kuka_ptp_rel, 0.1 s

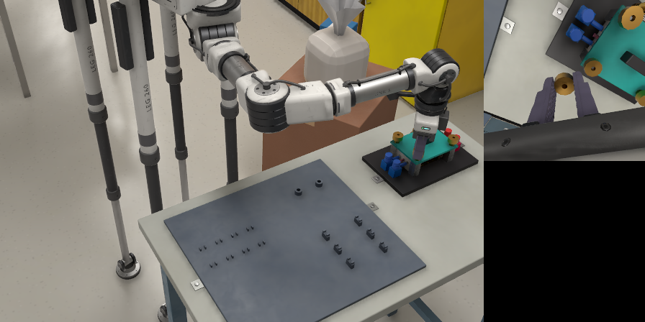R joints 29 95 -83 91 95 -97 -147, 767 154 117, 0 0 -100, -49 87 0, 23. Torso joints 665. Base. Camera 1258 -885 1038, -54 52 -66, 70 72 0

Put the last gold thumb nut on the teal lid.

PTP_REL {A1 -2.32, A2 0.24, A3 0.00, A4 -0.36, A5 0.44, A6 -0.02, A7 -1.60}
GRIP(0.1)
